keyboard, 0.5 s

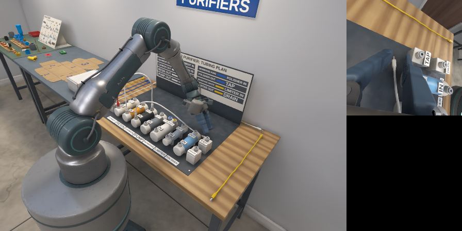R 193 659 815, 38 77 -51, -61 -20 -76, 29. Base. Camera 727, 2 57 82, 100 -4 0

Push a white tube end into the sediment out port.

> d11 f13 s3 k1 q2 j1 z2
